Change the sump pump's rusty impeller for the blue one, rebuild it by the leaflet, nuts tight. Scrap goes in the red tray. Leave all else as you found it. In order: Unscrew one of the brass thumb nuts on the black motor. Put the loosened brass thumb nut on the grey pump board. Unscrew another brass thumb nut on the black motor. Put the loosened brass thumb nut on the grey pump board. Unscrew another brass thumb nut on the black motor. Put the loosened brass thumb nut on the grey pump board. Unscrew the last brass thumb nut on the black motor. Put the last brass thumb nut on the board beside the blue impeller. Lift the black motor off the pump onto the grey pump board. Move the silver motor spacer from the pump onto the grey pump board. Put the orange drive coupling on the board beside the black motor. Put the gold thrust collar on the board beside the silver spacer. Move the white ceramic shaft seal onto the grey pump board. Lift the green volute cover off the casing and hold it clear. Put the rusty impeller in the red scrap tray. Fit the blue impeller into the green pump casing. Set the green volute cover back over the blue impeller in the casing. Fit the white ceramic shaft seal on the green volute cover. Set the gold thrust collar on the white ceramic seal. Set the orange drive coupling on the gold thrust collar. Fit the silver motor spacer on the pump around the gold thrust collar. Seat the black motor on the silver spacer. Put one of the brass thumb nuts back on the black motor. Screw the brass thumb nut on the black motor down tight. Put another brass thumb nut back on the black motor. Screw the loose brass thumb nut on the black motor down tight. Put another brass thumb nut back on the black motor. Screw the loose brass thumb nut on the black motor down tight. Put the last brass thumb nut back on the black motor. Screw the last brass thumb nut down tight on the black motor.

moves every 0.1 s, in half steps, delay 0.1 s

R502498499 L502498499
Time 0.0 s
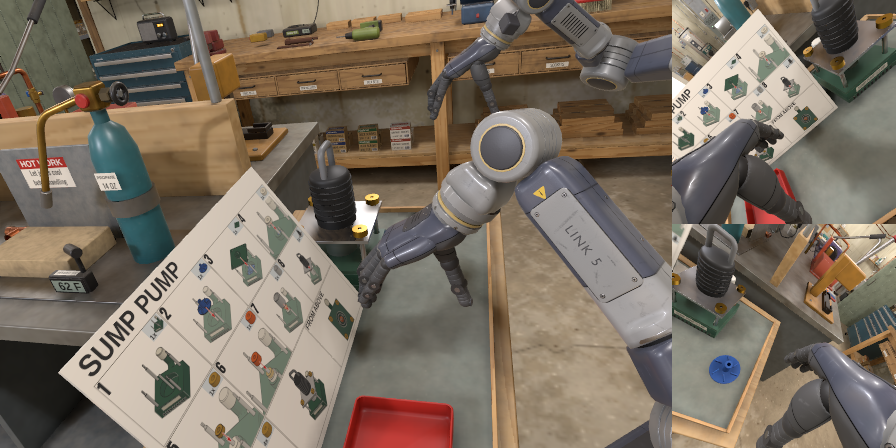C529 R552580486500600500406500535096t515488623i521606624m504606625r487607622l472604602e633573509 L512600376500600500594500465096t515512623i521394624m504394625r487393622l472396602e566599315

R502494499 L502494499
R502484499e498486499 L502484501e499484502
R502470501e500470500 L502470501e500470500
R502456501e498460499 L502458499e498460501
R502450499e494456498 L502450499e495456503
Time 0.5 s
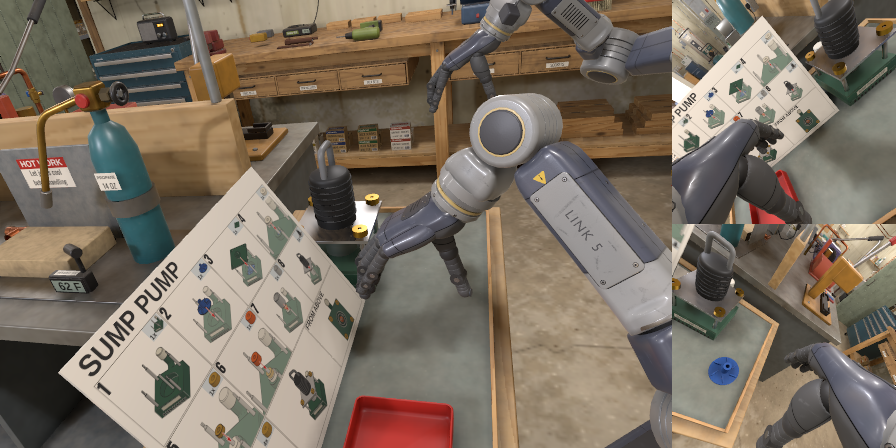C529 R552575487500600500406500535096t515488623i521606624m504606625r487607622l472604602e633570509 L512595376500600500594500465096t515512623i521394624m504394625r487393622l472396602e566595315

R502452499e496456499 L502452499e497456503
R502456499e498456499 L501456498e498456501
R502458499e498460499 L501458498e498458499
R502460499e498462499 L502460501e500460500
R502460499e498460499 L502458501e499460502
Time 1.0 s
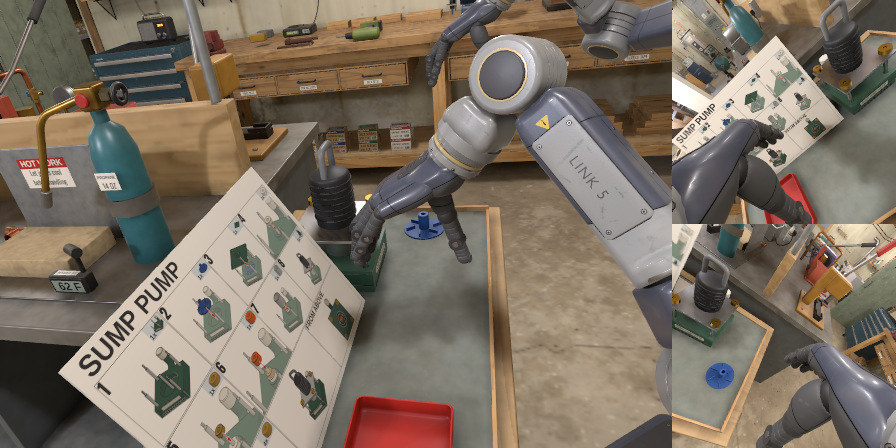C529 R552561486500600500406500535096t515488623i521606624m504606625r487607622l472604602e632555509 L512582376500600500594500465096t515512623i521394624m504394625r487393622l472396602e565581315

R502462501e500462500 L502460499e501462502
R502460501e498460499 L502460499e500460500
R502460499e498460499 L502460499e500460500
R502464499e500464500 L502464499e502464501
R502476499e502472499 L502476499e506472500
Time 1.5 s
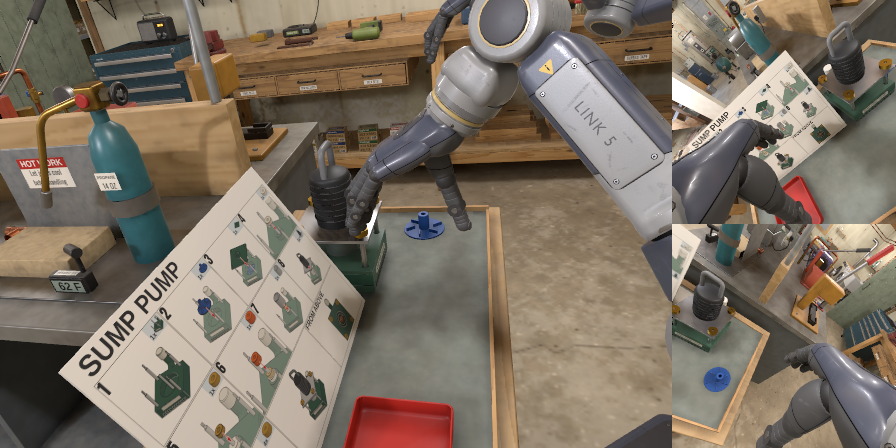C529 R552551486500600500406500535096t515488623i521606624m504606625r487607622l472604602e632547509 L512572376500600500594500465096t515512623i521394624m504394625r487393622l472396602e565572315

hold
hold
hold
hold
hold
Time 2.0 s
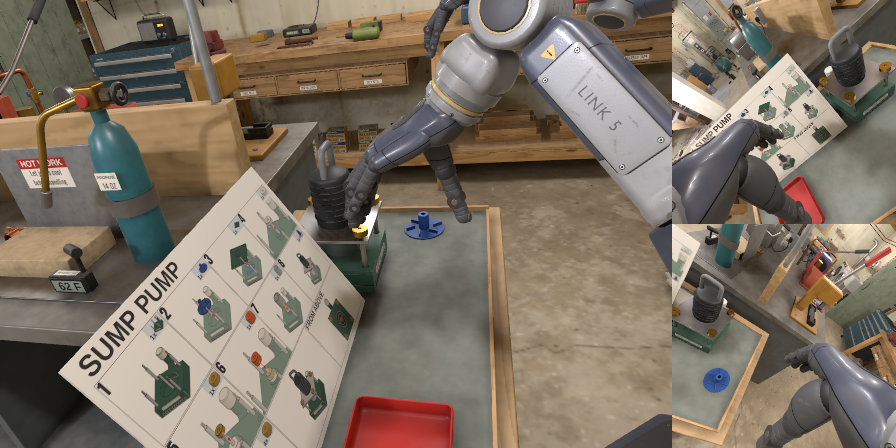C529 R552550487500600500406500535096t515488623i521606624m504606625r487607622l472604602e633543509 L512570376500600500594500465096t515512623i521394624m504394625r487393622l472396602e566569315

B501500501
B508499508
B519497520
B531495532
B539495540
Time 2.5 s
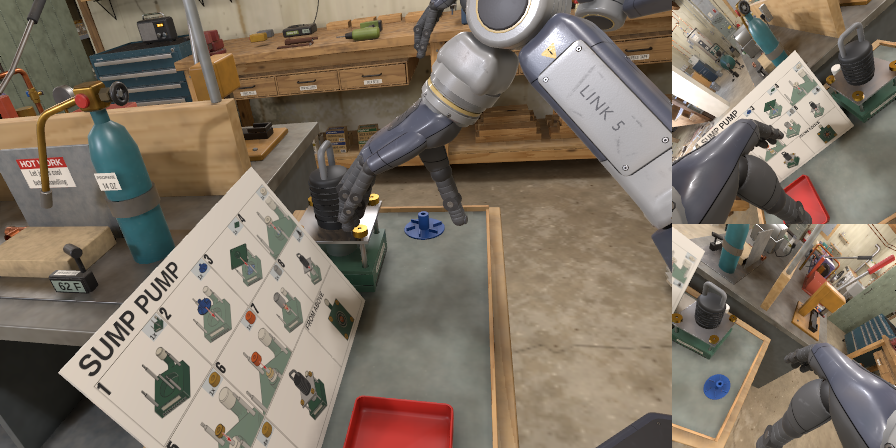C529 R544549484500600500405500531096t515488623i521606624m504606625r487607622l472604602e626543510 L508569372500600500595500469096t515512623i521394624m504394625r487393622l472396602e565568314

B544495545
B545494546
B542494543
B534496535
R509494498 B523497525
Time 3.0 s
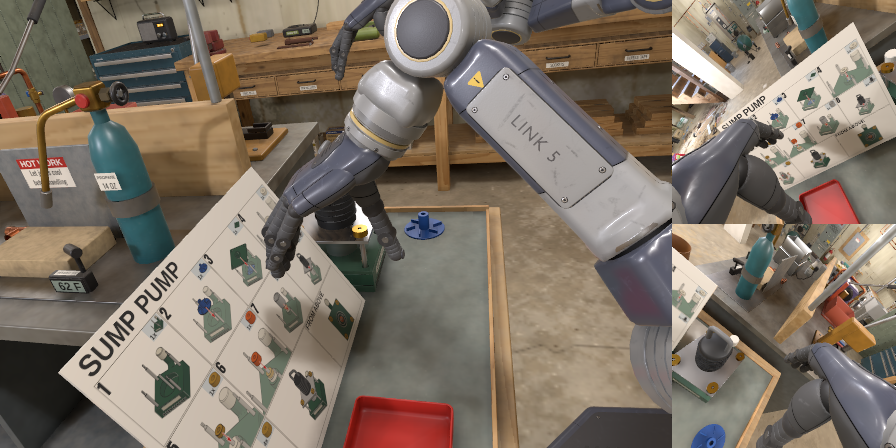C529 R506550474501600500401501515096t515488623i521606624m504606625r487607622l472604602e584543513 L489570358501600500599499485096t515512623i521394624m504394625r487393622l472396602e557568310

B511498512
hold
hold
hold
hold
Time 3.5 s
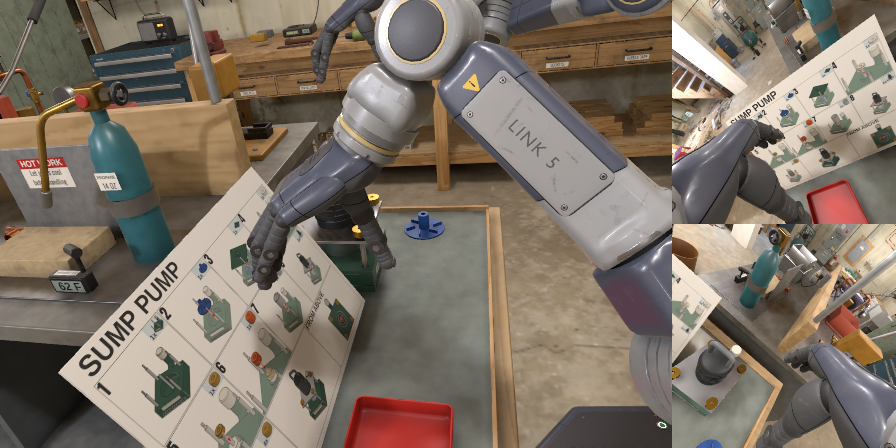C529 R501549471500600500401500512096t515488623i521606624m504606625r487607622l472604602e573543513 L488569355500600500599500488096t515512623i521394624m504394625r487393622l472396602e555569308

hold
hold
hold
hold
R504498499 L504498499
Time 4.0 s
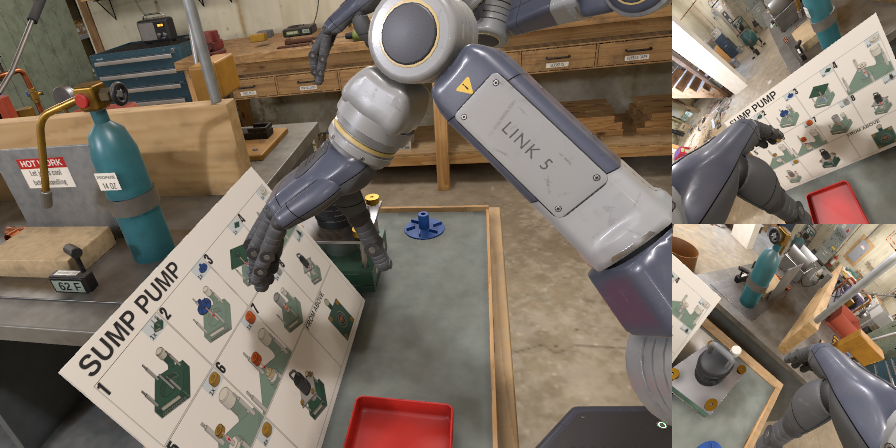C529 R500550471500600500401500512096t515488623i521606624m504606625r487607622l472604602e573543513 L487570355500600500599500488096t515512623i521394624m504394625r487393622l472396602e555568308

Lr500504501
L500500500i501500500m501500500r500524499l501512505
Li502500500m502500500r501557481l504543504
Li502500500r502558455l507562480
Lr503535451l505547455
